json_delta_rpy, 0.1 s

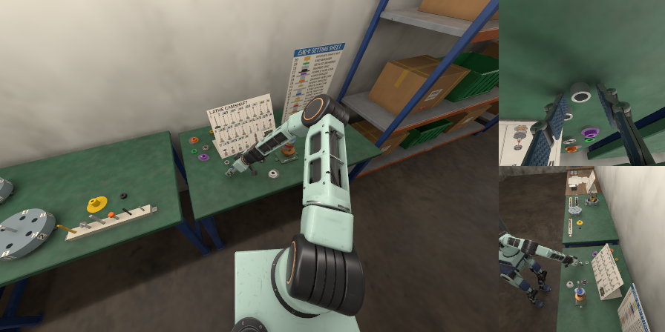R 595 203 27, 29 50 -82, -86 50 0, 50. Base. Camera -4 131 803, 62 -4 -78, -6 -100 0

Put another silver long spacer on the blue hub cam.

{"arm": {"grip": 0.08}}
